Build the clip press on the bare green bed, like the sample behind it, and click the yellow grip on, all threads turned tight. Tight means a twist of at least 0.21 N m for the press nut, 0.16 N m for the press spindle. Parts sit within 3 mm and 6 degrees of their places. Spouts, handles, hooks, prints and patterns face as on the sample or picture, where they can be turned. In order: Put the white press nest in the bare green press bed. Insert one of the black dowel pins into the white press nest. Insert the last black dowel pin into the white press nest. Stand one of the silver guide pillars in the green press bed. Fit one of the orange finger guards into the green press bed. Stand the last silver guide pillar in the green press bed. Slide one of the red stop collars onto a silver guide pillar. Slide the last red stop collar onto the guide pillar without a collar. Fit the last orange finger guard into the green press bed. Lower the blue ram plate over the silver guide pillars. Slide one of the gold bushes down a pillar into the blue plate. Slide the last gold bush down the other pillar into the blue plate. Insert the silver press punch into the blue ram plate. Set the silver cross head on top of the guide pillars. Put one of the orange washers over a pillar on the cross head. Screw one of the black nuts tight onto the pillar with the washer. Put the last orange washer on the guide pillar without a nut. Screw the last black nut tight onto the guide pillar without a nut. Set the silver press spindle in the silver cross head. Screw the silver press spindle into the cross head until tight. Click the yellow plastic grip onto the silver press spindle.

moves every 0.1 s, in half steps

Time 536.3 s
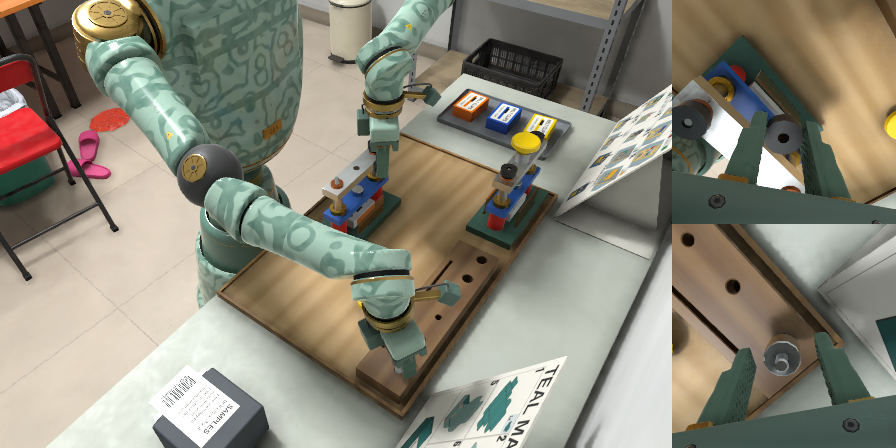C545 R520689363516599506539500408049e452626401 L517665449500600501500501400028e544595513

L420458473500494500500
L432472476499494502500
L449488483
L468498491
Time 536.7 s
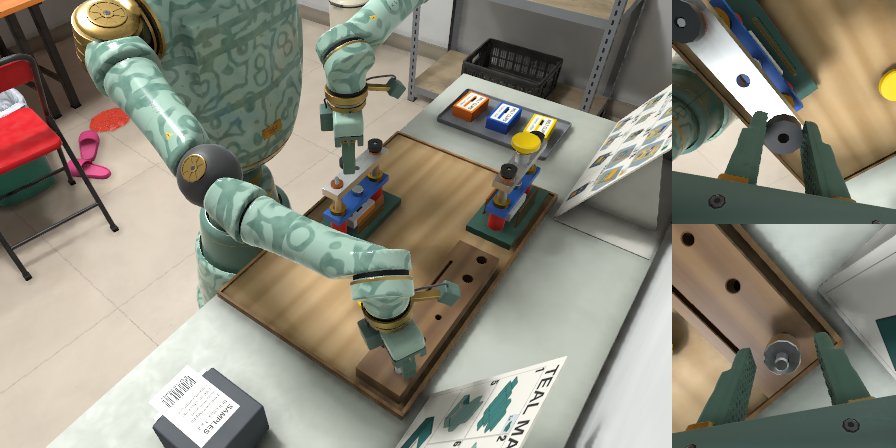C545 R520689363516599506539500408049e452626401 L500658443500600500505500400028e536590504

L488500497500498500500
hold
L500500500500500500500
R499500502
hold
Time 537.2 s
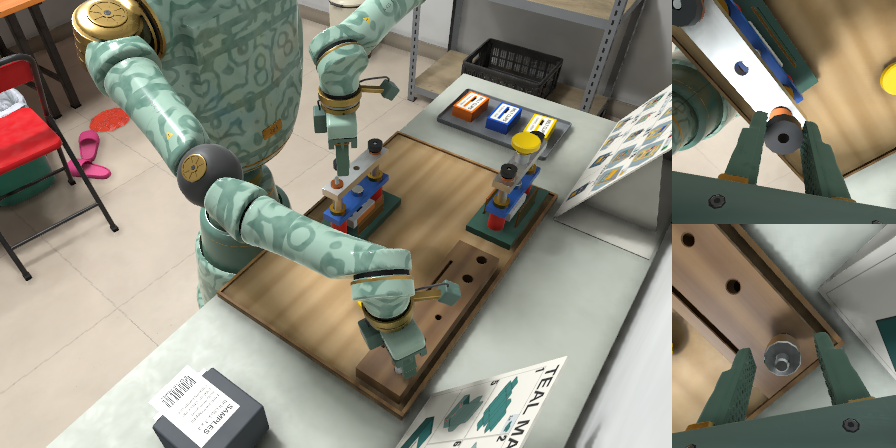C545 R520689363516599506539500408049e452626401 L499658442500600501506501400028e535590503

hold
hold
L493506503e501512498
L487512501
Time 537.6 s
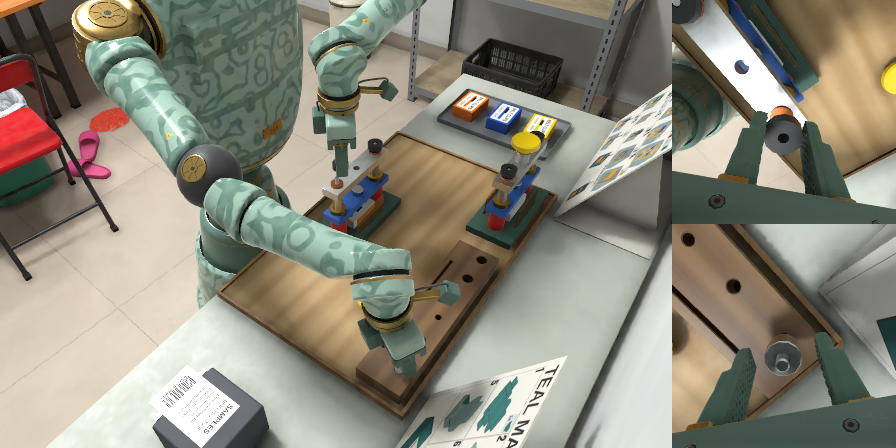C545 R520689363516599506539500408049e452626401 L498659443500600501506501400028e535591503

L487516501
L490516501
L494514501
L497510501
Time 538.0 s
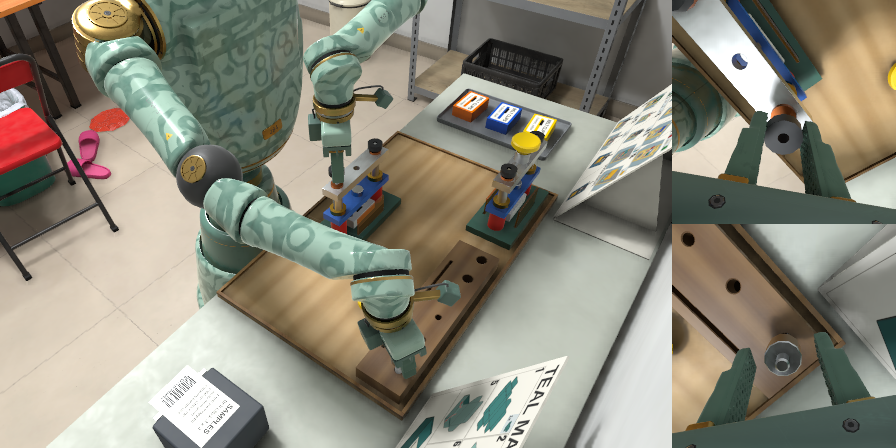C545 R520689363516599506539500408049e452627401 L497663443500600501505501400028e535593502

L500508500
L500508500
L499510502
L499512502
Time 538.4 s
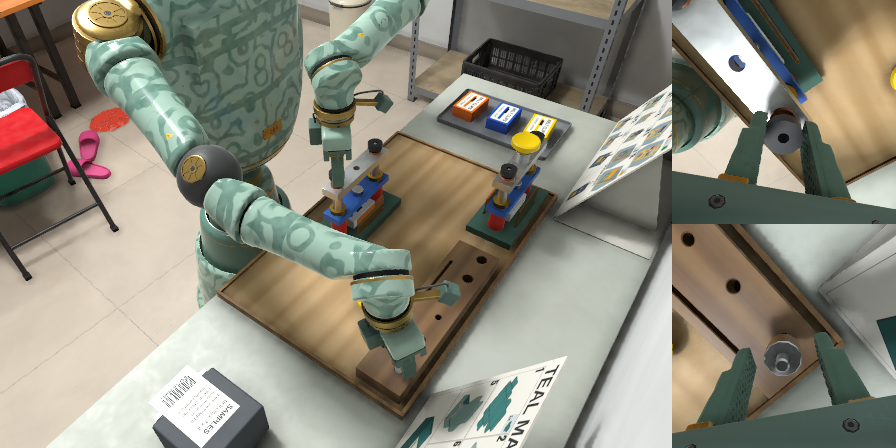C545 R520689363516599506539500408049e452627401 L497665442500600501506501400028e535594502

L499510502
hold
hold
L499500502500544500500
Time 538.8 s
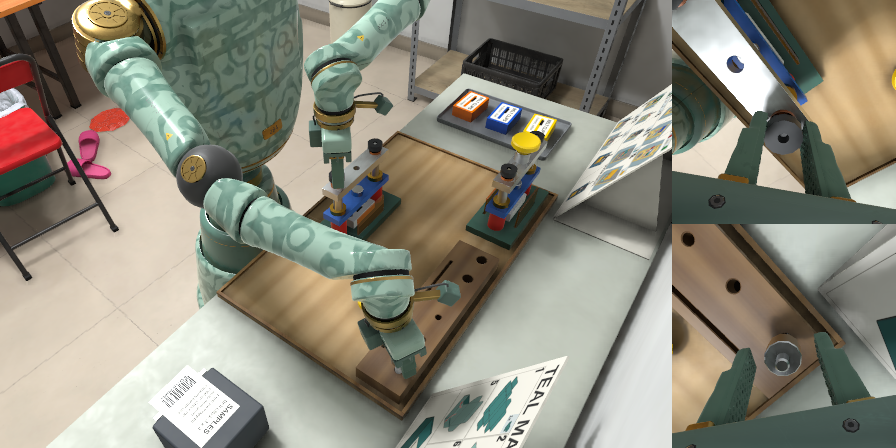C545 R520689363516599506539500408049e452627401 L497666442500600500502500400028e535595502

L499498502500588500500
L499498502500608500500
L499498502499608502500
L499498502499608502500e506542506
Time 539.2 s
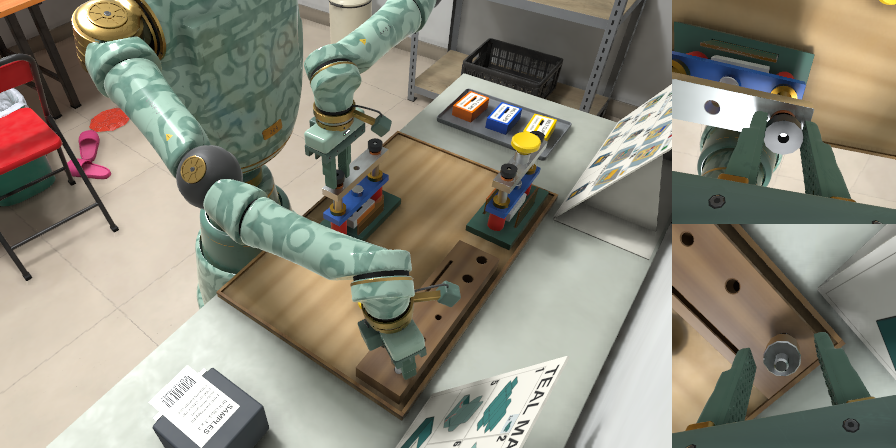C545 R520689363516599507539500408049e452627401 L496666442500600500432500427028e536602502

L498498503500608500500
L498498503500608500500
L498498503500608500500
L498498503500610500500e498540503
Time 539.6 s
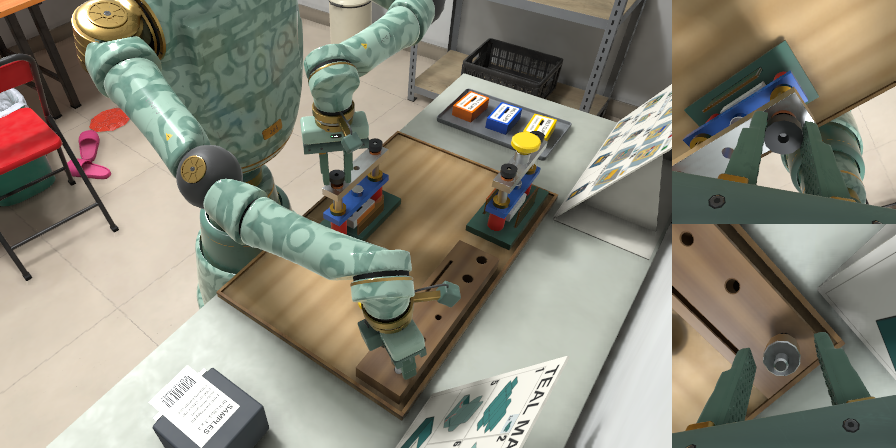C545 R520689363516599507539500408049e452626401 L496666442500600500400500497028e536609503

L498498503500608500500
L499498502500608500500
L501496503500608500500e493538503
L501496503500608500500
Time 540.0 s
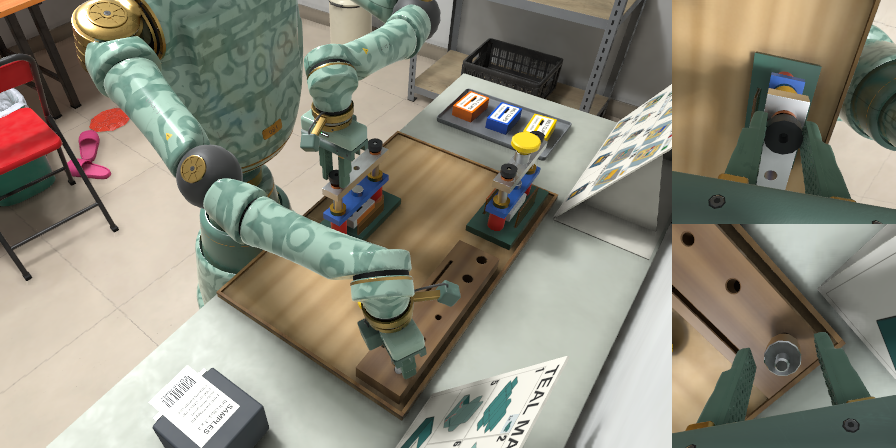C545 R520689363516599507539500408049e452626401 L496666442500600500428500570028e534617503

L502496501500608500500
L502496501500608500500
L502496501500608500500e487536501
L503496499500608500500
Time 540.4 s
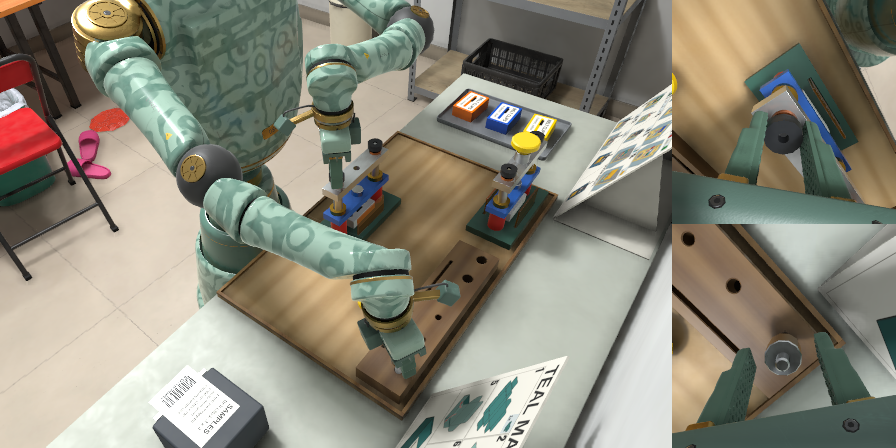C545 R520689363516599506539500408049e452626401 L496666443500600500499500600028e532625503

L503496499498608499500
L504496498498608499500
L504496498498608499500
L502496497498608499500e496508499
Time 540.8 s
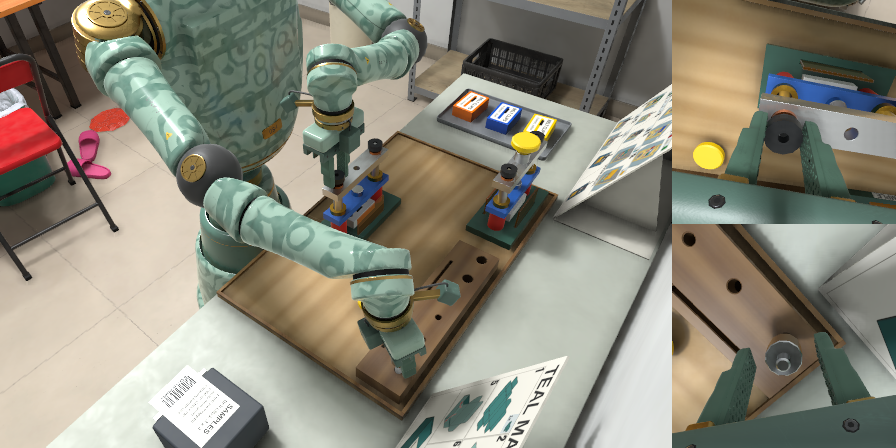C545 R520689363516599506539500408049e452626401 L496666443500600500570500571028e529631504

L502496497498608499500
L502496497498608499500e498500499
L501496496498610499500e501496498
L501496496498608499500e501496498
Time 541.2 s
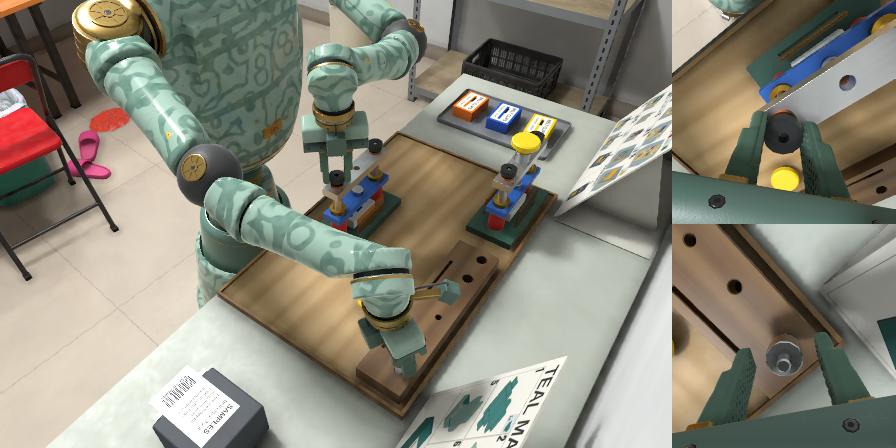C545 R520689364516599506539500408049e452626401 L496666443500600501600500499028e529631504

L501496496498608499500e498500499
L499496494498608499500e500496500
L499496494498608499500
L499496494498608499500
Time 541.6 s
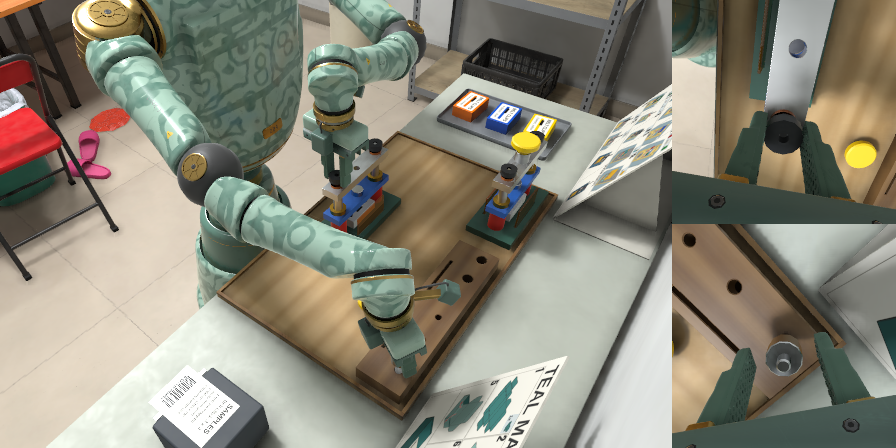C545 R520689363516599506539500408049e452626401 L496666443500600501569500428028e529631504

L498496496498608499500
L498496496497608501500
L498496496497602501500e471536497
L498496496497564501500
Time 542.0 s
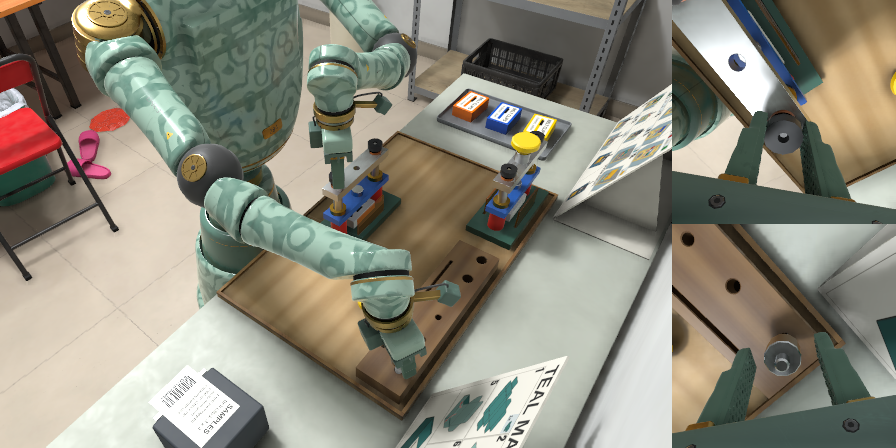C545 R520689363516599506539500408049e452626401 L496666443500600500503500400028e525638503

L498496496497524501500
hold
hold
L497496498500454500516e506494499
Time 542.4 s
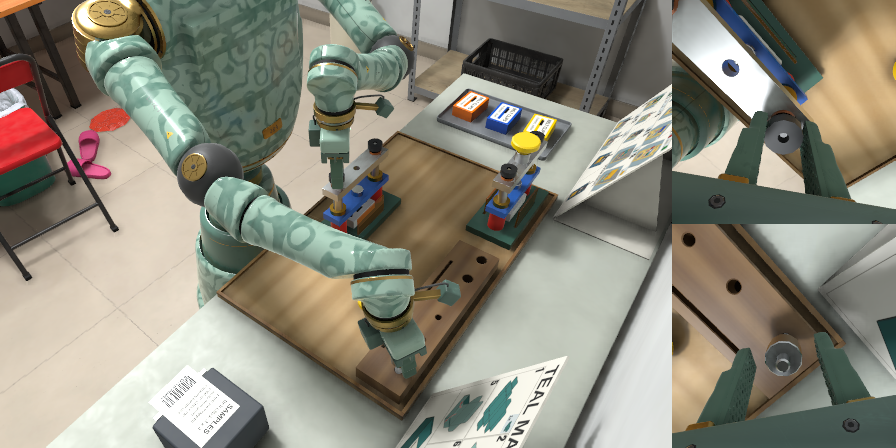C545 R520689363516599506539500408049e452626401 L496666443500600500501500400033e524639503

L497496498500408500500
L497500501497388501500e532460502
L501500503497388501500
L501498503499388502500
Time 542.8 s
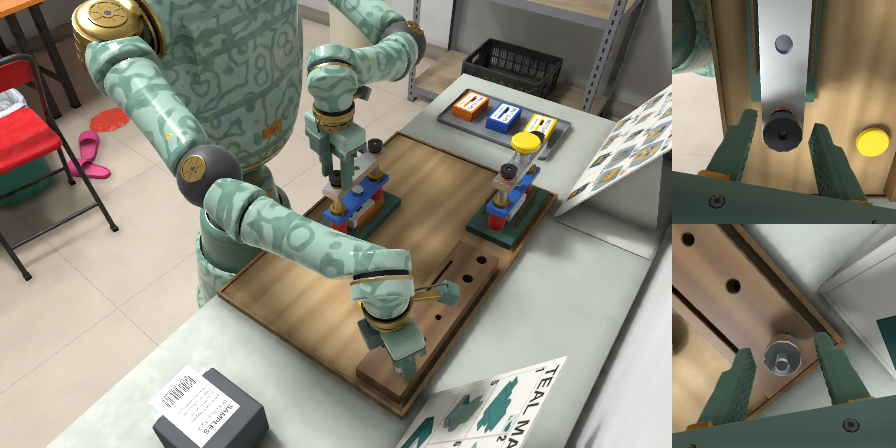C545 R520689363516599506539500408049e452626401 L496666443500600500573500432044e529632503

L499498502500388500500e519468501
L499500502500390500500
L501500503499390502500
L502498501499390502500
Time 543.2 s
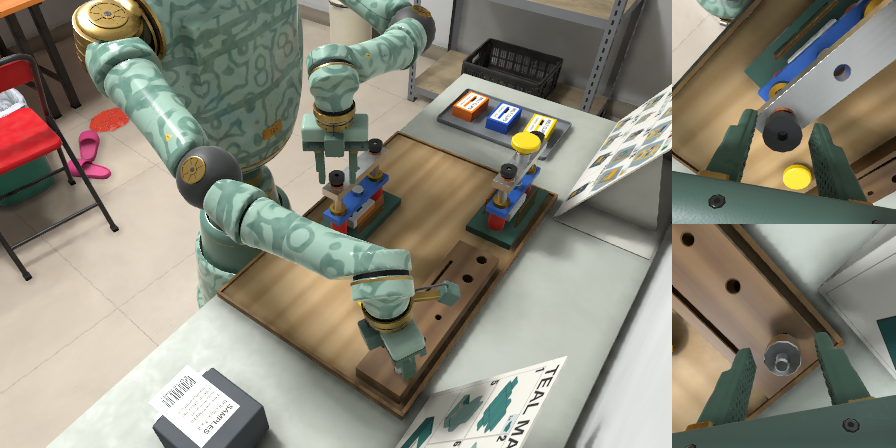C545 R520689363516599506539500408049e451627401 L496666443500600500600500507044e533625504

L499498502500390500500
L497498501500388500500e507468497
L499498502500388500500
L499500502502388501500
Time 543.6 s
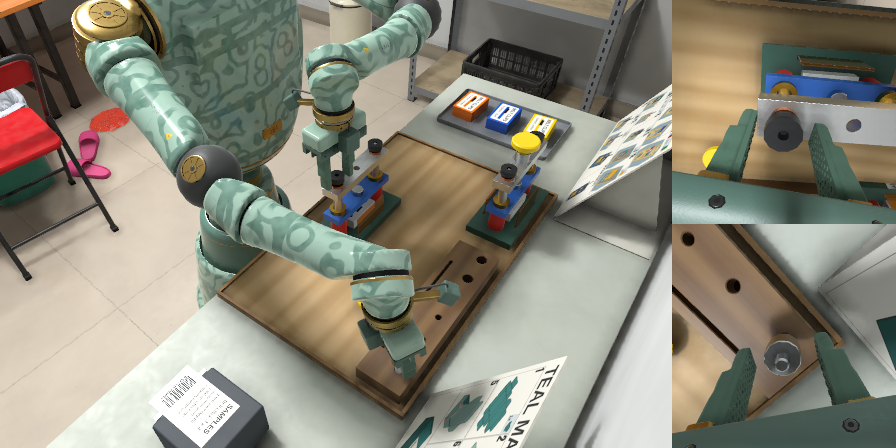C545 R520689363516599506539500408049e452626401 L496666443500600500563500578044e535617503

L500498500500390500500e504470498
L498498499500390500500
L497498501500390500500e503474499
L499498502500388500500
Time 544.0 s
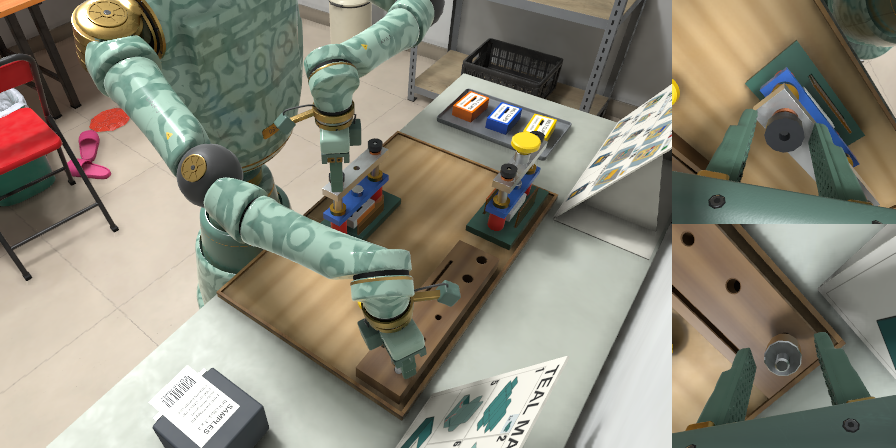C545 R520689363516599506539500408049e452626401 L496666442500600500497500600044e536611503

L499498502500388500500
L500498500500388500500
L498498499500390500500
L499498502500390500500
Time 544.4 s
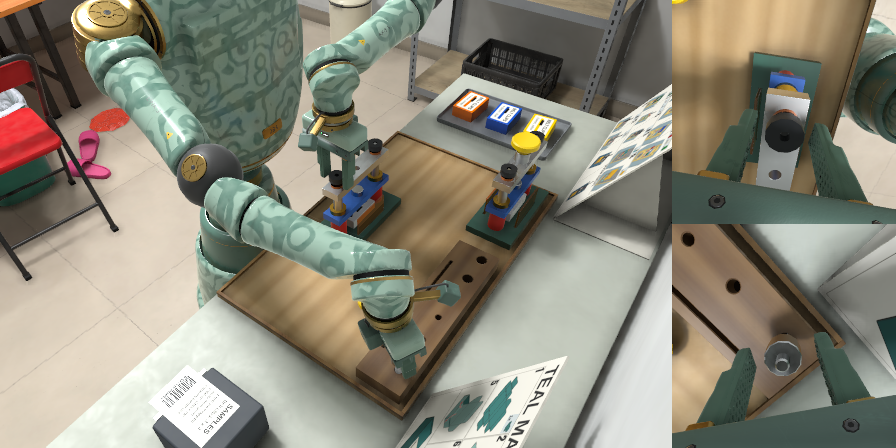C545 R520689363516599506539500408049e452626401 L496666442500600500419500558044e535602502

L499500502499388502500
L499500502499388502500e497470498
L499498502500390500500
L499498502500388500500
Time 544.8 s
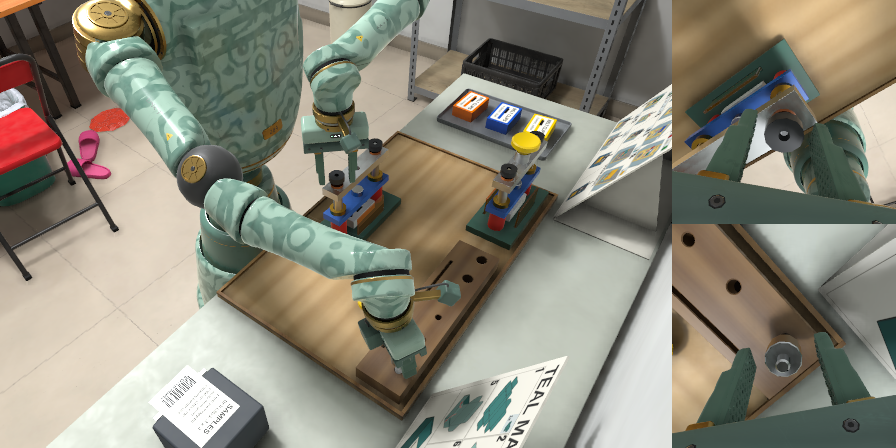C545 R520689363516599506539500408049e452627401 L496666442500600500402500480044e534595502

L500498500500388500500
L501498503500390500500
L501498503500390500500
L501498503500388500500
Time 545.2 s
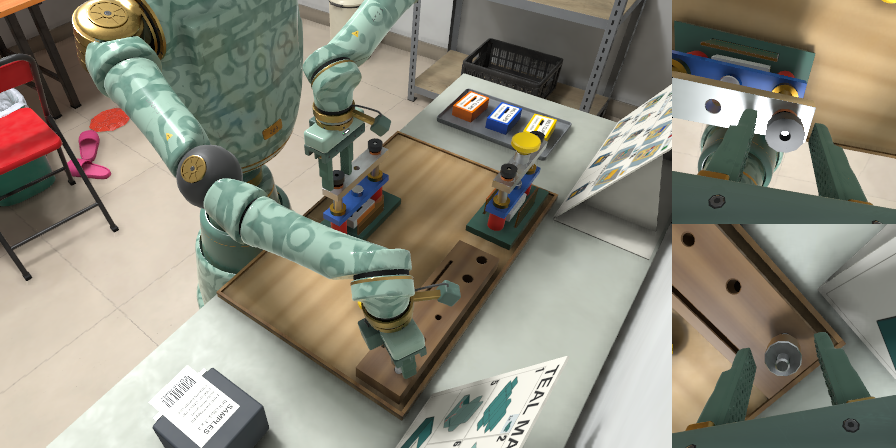C545 R520689363516599506539500408049e452627401 L496666442500600500439500421044e531586501

L502498501500388500500
L500500500500390500500
L499500502500390500500
L499498502500388500500
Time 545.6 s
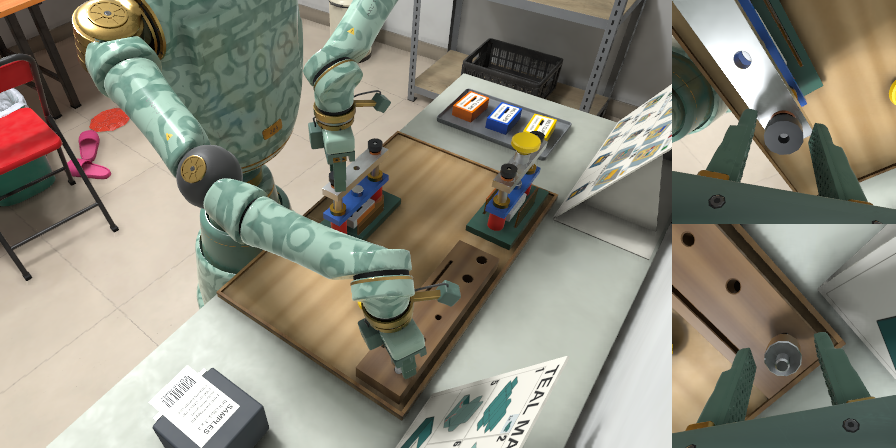C545 R520689363516599506539500408049e452627401 L497666442500600500526500404044e526578499

L498498503500396500500e452444489
L499500502500434500500e453452491
L500498500
L500500500500496500500
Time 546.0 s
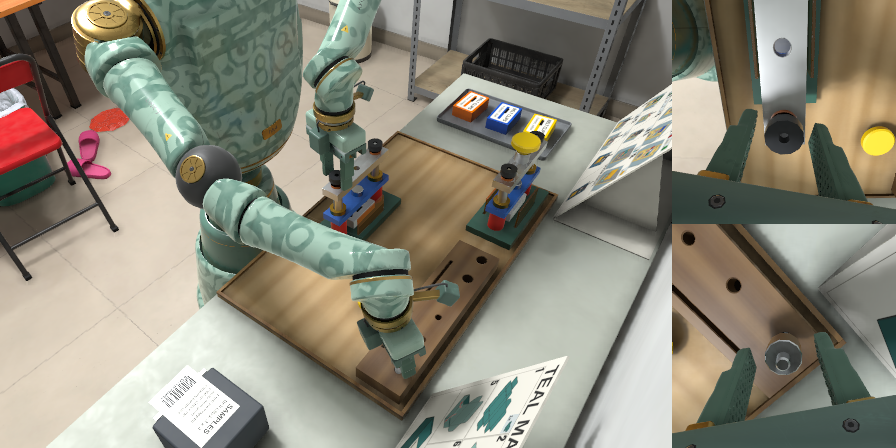C545 R519689363516599506539500408049e452627401 L496666442500600500562500422044e519569498

L502498501
hold
hold
hold
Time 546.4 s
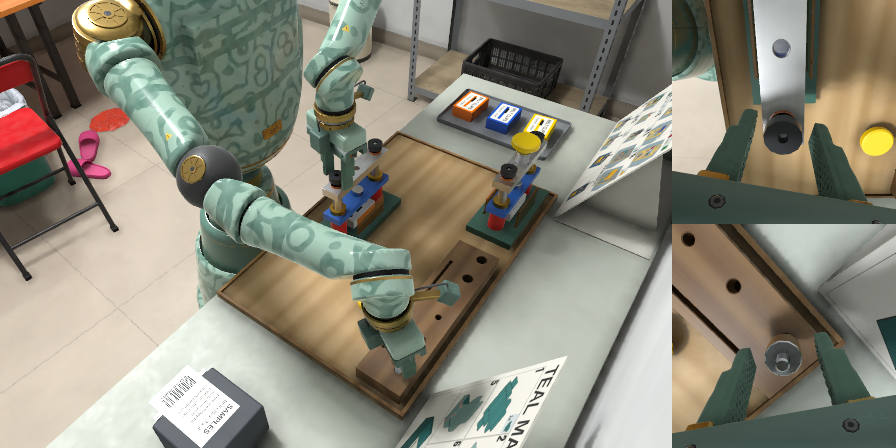C545 R520689363516599506539500408049e452627401 L497666443500600500562500422044e519569498

L498500499500546500460
L498498499500592500460
L497498501499610502471
L497498501499612502500
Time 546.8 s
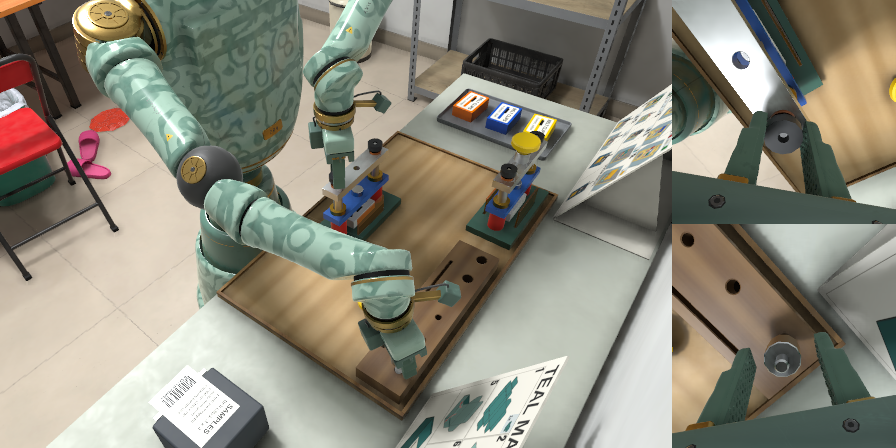C545 R520689363516599506539500408049e452627401 L497666442500600500514500401029e524575499

L497498501500612500500
L497498501500612500500
L496498502500612500500
L496498502501612503500
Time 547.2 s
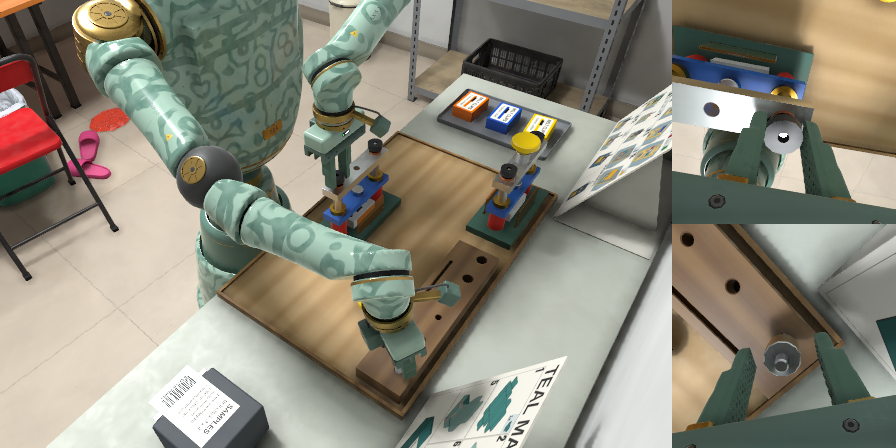C545 R520689363516599507539500408049e452627401 L496666442501600500429500429029e530584500

L496498502502612501500
L498498503500612500500
L498498503500610500500
L498500503500610500500
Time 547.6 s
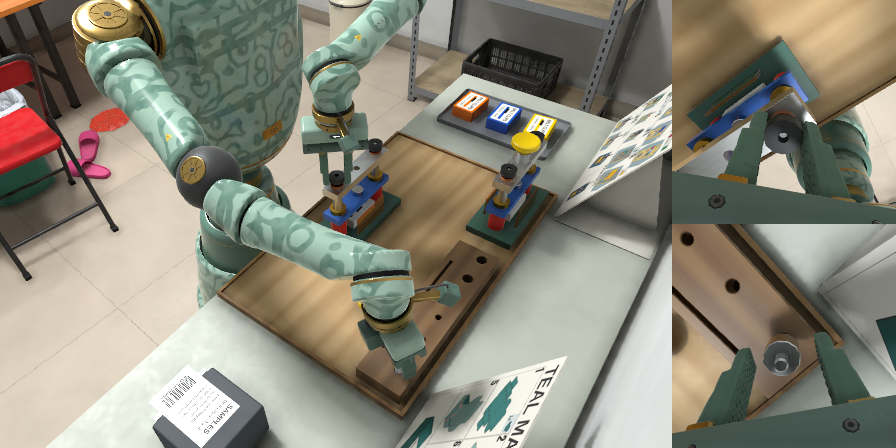C545 R520689363516599507539500408049e451627401 L496666442500600500400500503029e534593501

L498500503502612501500
L499500504502612501500
L499500504500612500500
L502500504500612500500
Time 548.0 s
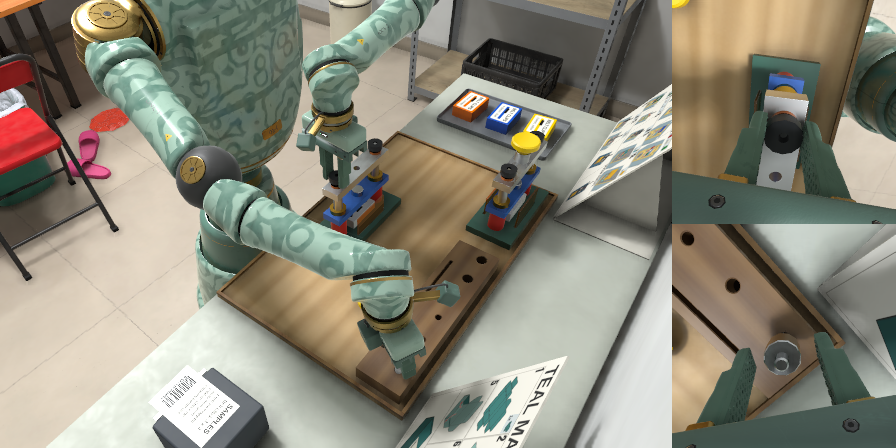C545 R519689363516599506539500408049e452627401 L496666442500600500434500575029e535601502

L502500504500612500500
L503500502500610500500
L503500502500612500500
L503500502500612500500
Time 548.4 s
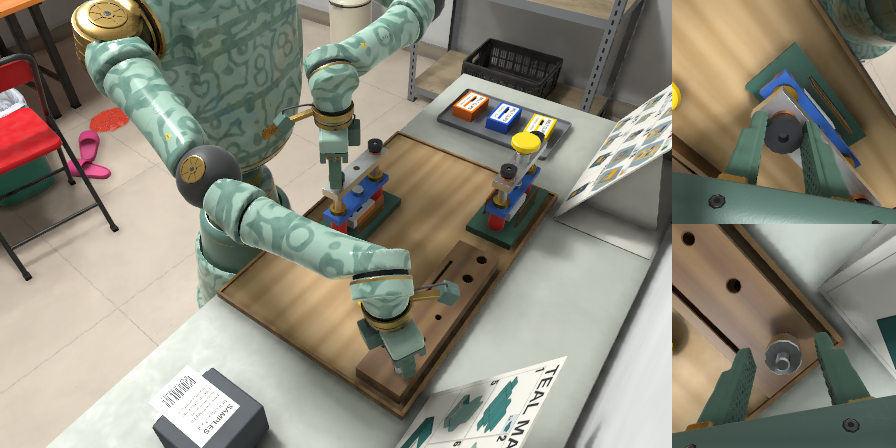C545 R519689363516599506539500408049e452627401 L496666443500600500510500600029e536609503

L504500501501612498500
L504500501501610498500
L504500501500610500500
L504500501498612499500
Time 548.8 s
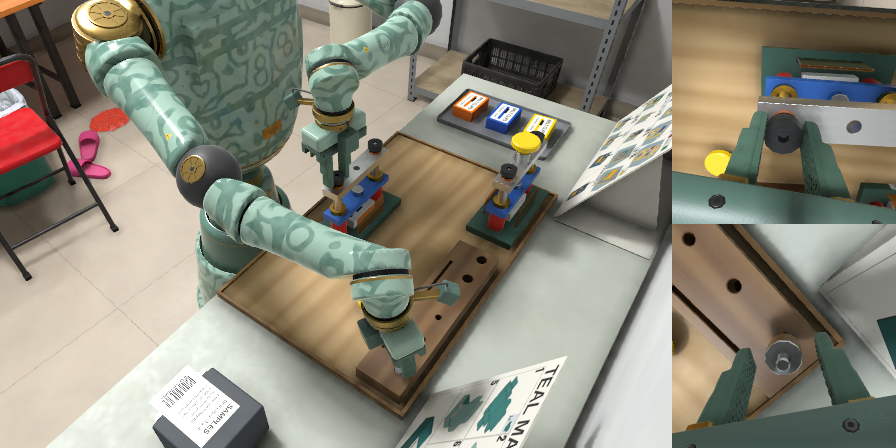C545 R520689363516599506539500408049e452627401 L496666443499600500579500561029e535616503

L504500498498612499500
L504500498498612499500e489540502
L504500498498612499500
L504500498498610499500
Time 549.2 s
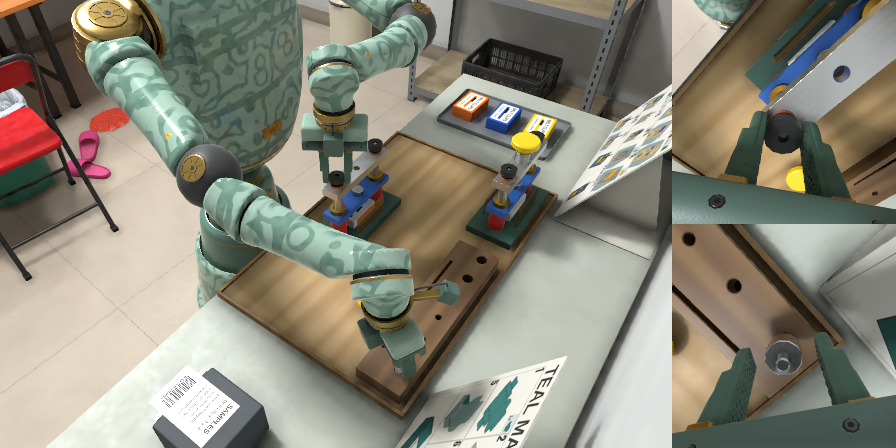C545 R519689363516599506539500408049e452627401 L496666443500600500599500484029e533623504

L503500499498612499500
L501500498498612499500e483540501
L501500498498612499500
L501502498498610499500
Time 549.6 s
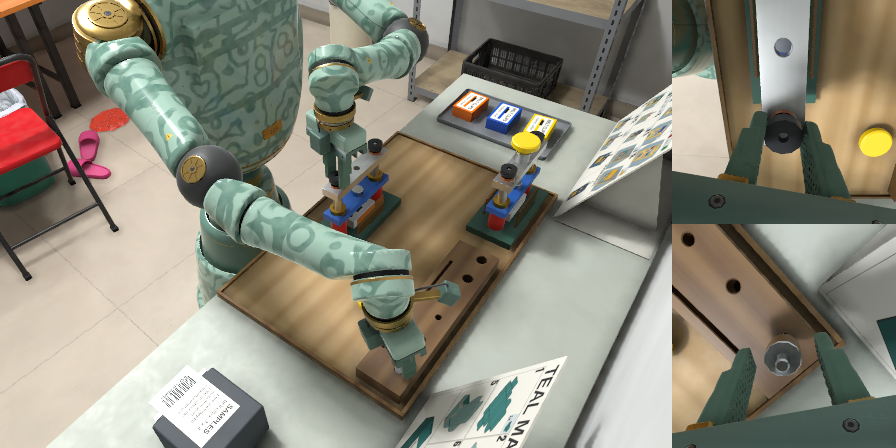C545 R520689363516599506539500408049e452627401 L496666443500600500556500417029e530630504

L501502498498604499500
L502500501498598499500e466550501
L502500501498570499500e460554499
L500500500498532499500
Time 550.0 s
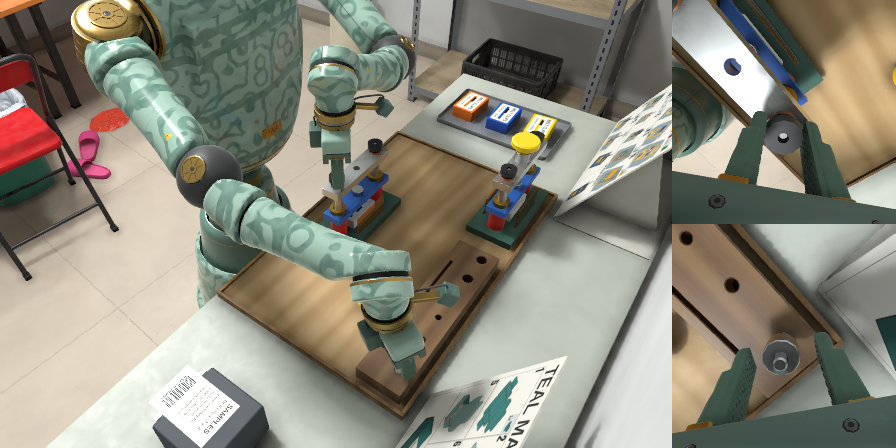C545 R519689363516599507539500408049e452626401 L496667443500600501500501400028e524639504

hold
hold
L499500502498492499516
L501500503500454500500
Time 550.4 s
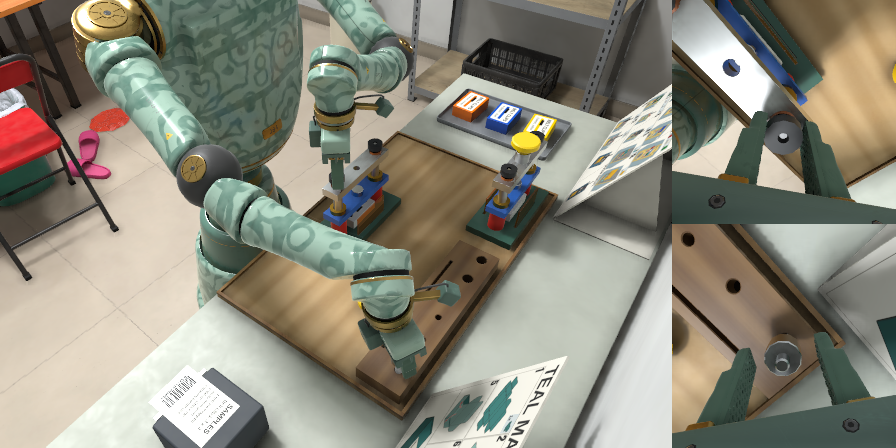C545 R520689363516599506539500408049e452626401 L496667443500600500504500400042e523640503

L501500503500414500500
L500500500497392501500
L498498499497388501500
L497498501500388500500
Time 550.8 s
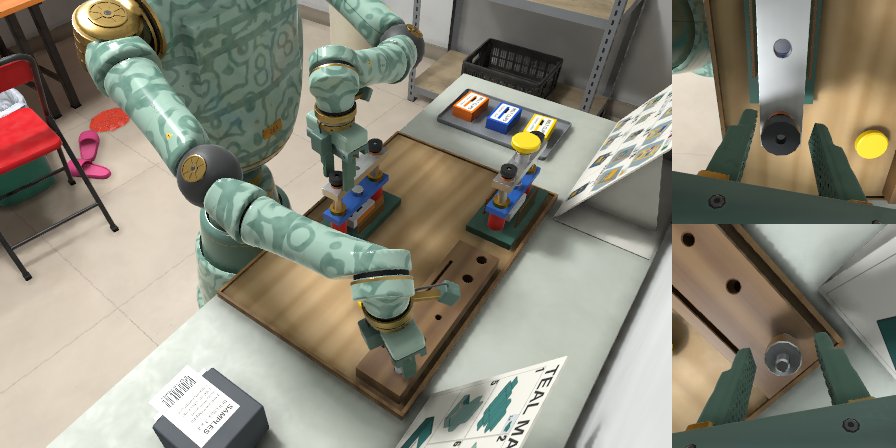C545 R520689363516599506539500408049e452626401 L497667443500600500573500432044e528634504

L497498501500390500500
L497498501499390502500
L499498502499390502500
L499498502500388500500e513468499
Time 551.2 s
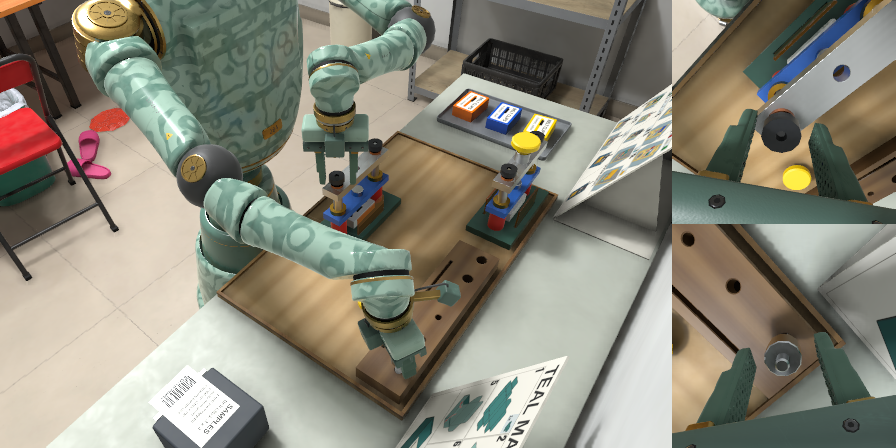C545 R520689363516599506539500408049e452626401 L497667443500600500600500507044e533625504

L497498501500388500500
L497498501499390502500
L500498500499390502500
L500498500500388500500
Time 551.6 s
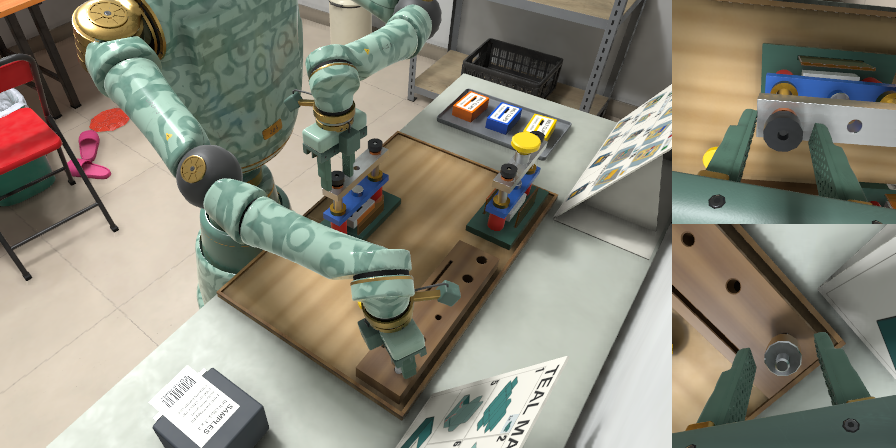C545 R520689363516599506539500408049e452627401 L496667443500600499563500577044e535618504

L499498502502388501500e504470498
L497498501502390501500e501482498
L499498502500388500500
L499498502500388500500
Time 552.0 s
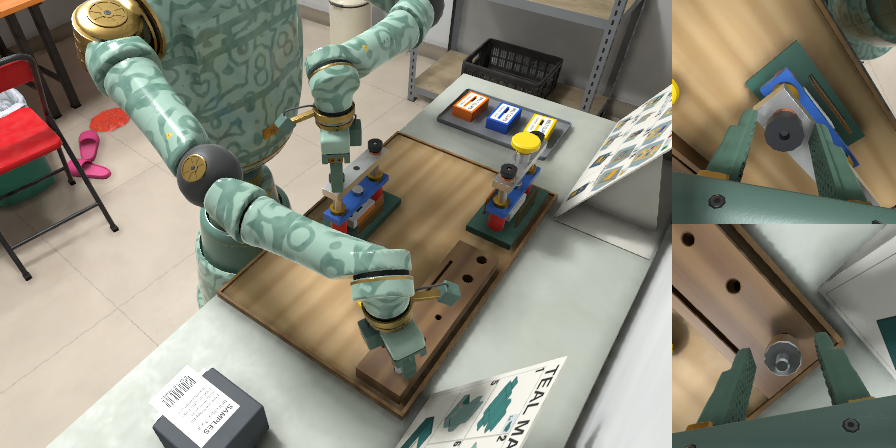C545 R520689363516599506539500408049e452626401 L496666443500600500487500599044e536612503

L499498502500388500500
L498500499500388500500e499468497
L498498499500388500500
L499498502500390500500
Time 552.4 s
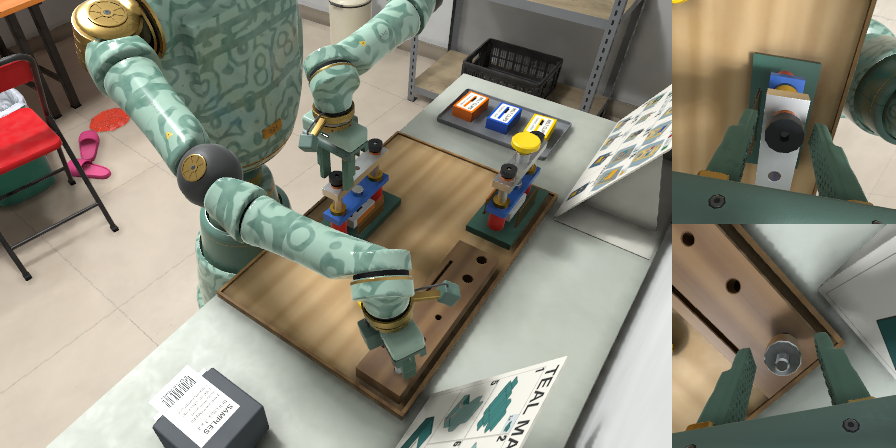C545 R520689363516599506539500408049e452626401 L496666442500600500418500558044e536604502

L499498502500390500500
L499498502500390500500
L500498500500388500500
L499498502500388500500
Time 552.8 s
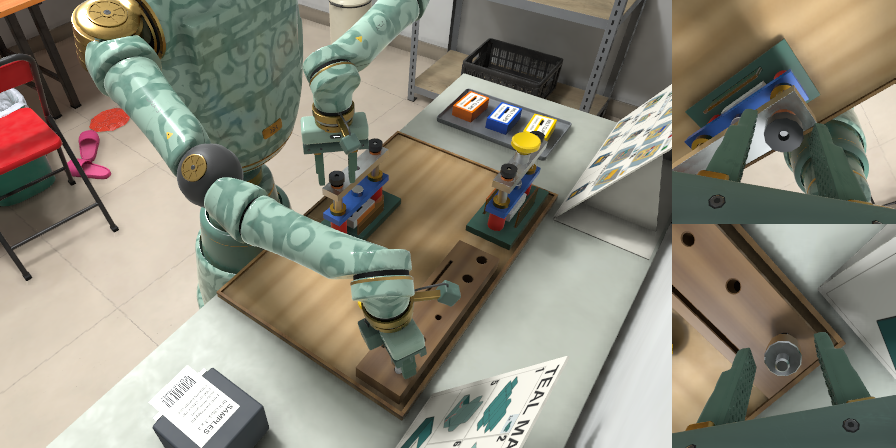C545 R520689363516599506539500408049e452626401 L496666442500600500400500490044e534595501

L499498502500388500500
L499498502500388500500e493468500
L502498501500390500500
L500500500500390500500
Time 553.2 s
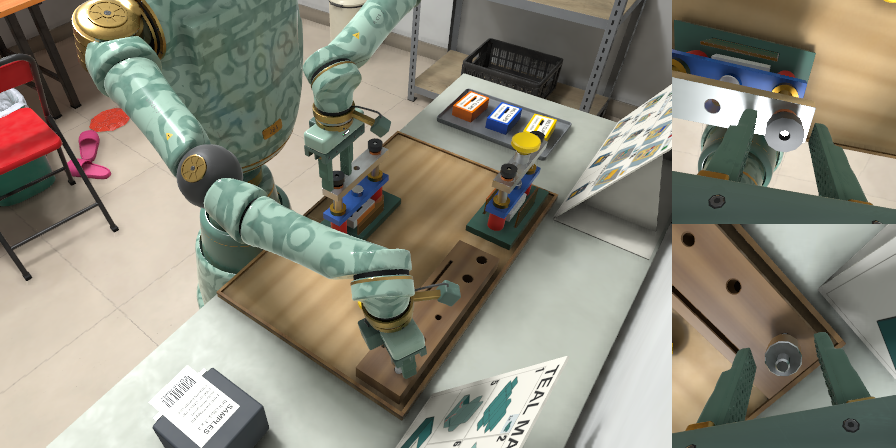C545 R520689363516599506539500408049e452626401 L496666442500600500448500415044e532588501

L500498500500388500500
L499498502500388500500e471448493
L499498502500388500500
L499498502498390499500
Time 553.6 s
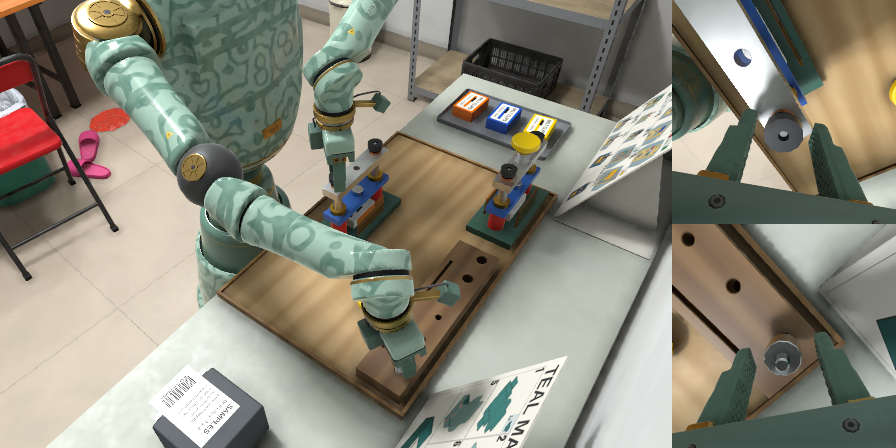C545 R520689363516599506539500408049e452626401 L496666442500600500527500404044e526578499

L499498502500398500500e448444487
L502498501500434500500
hold
hold
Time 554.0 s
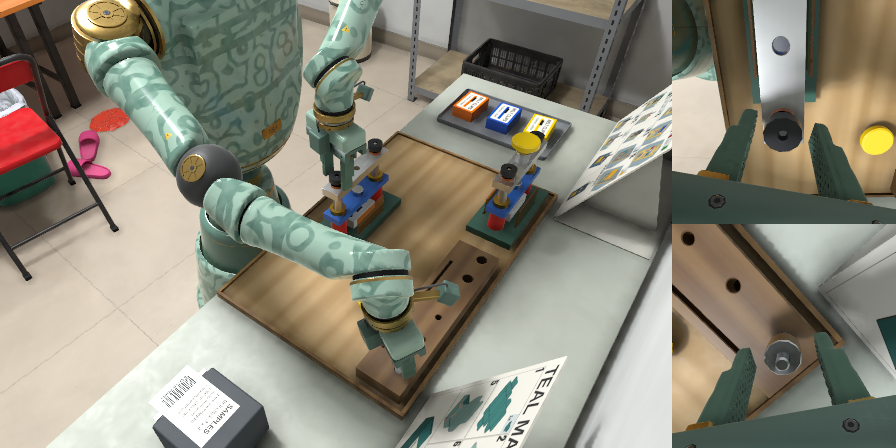C545 R519689363516599506539500408049e452626401 L496666442500600500562500422044e519570498

hold
L497500501500546500460
L497500501500592500460e526526505
L499500502500610500464
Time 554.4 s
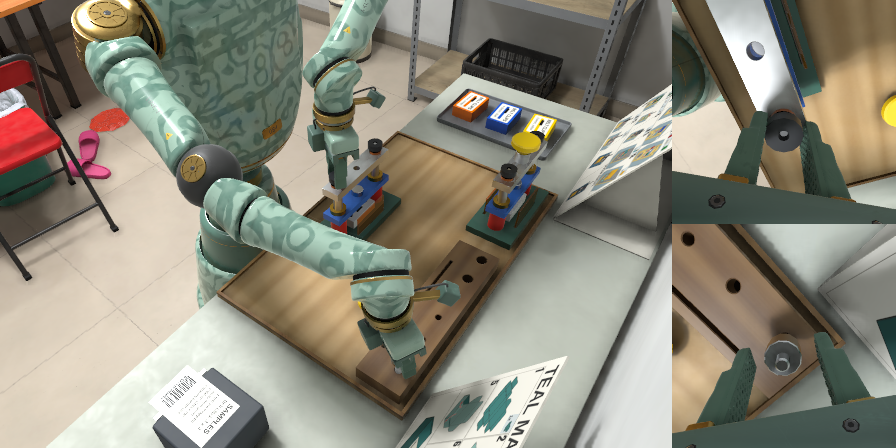C545 R520689363516599506539500408049e452626401 L496666442500600500534500406028e522573498

L500500500500612500500
L499500502500612500500
L499500502499612502500
L499500502499612502500
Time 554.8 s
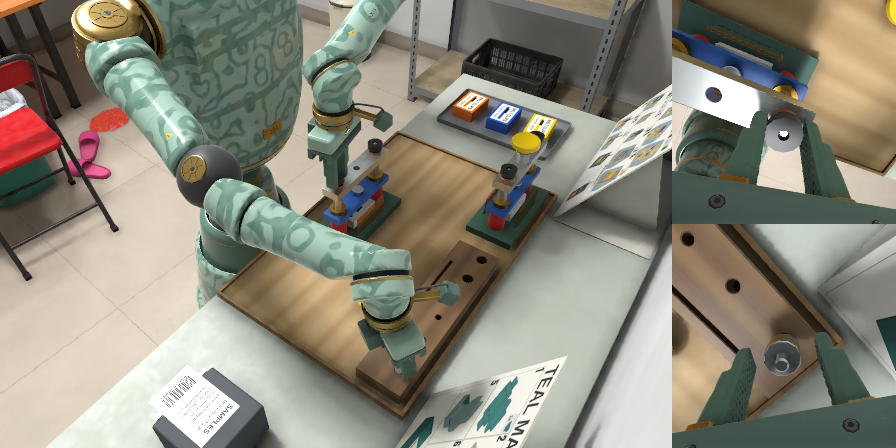C545 R520689363516599506539500408049e452626401 L496666442500600500445500416028e529581500

L499500502500610500500
L499500502500612500500
L499500502500612500500
L499500502502612501500
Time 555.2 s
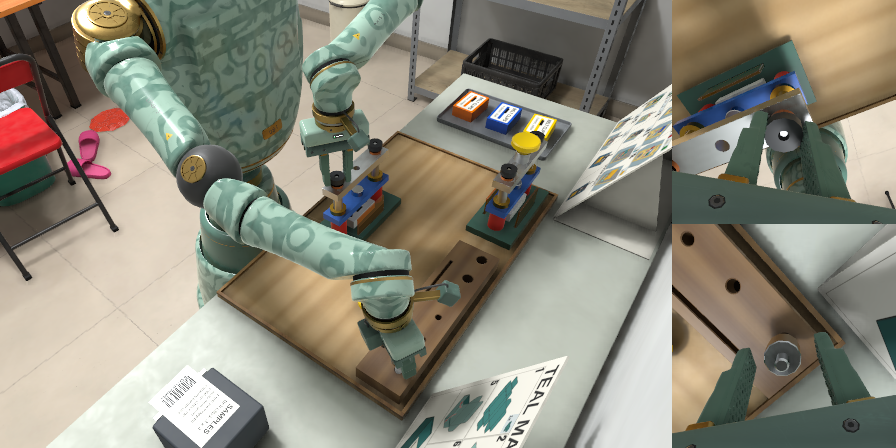C545 R520689363516599506539500408049e452626401 L496666442500600500404500473028e533590501

L499500502502610501500
L499500502500612500500
L499500502500612500500
L499500502500612500500
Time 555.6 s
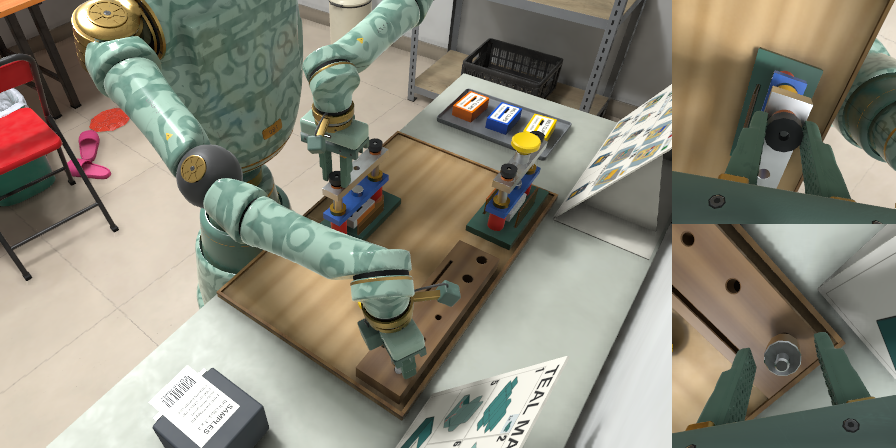C545 R520689363516599506539500408049e452626401 L496666442500600500414500552028e535598502

L499500502500610500500
L502500501500612500500
L502502501500612500500
L502502501500612500500
